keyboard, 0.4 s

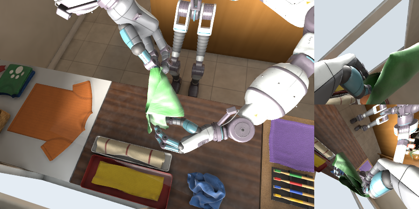R -22 380 285, 40 50 -77, 47 60 64, 0, tips 22 50 153, 31 65 155, 6 59 153. L -23 638 238, -85 11 52, 52 0 85, 19, tips 22 -38 153, 30 -77 155, 6 -78 154. Base. Camera 1812, -6 89 45, 100 7 0

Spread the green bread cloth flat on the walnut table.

L> x12 thumb 0 -4 0 index 0 8 -1 middle 0 7 0
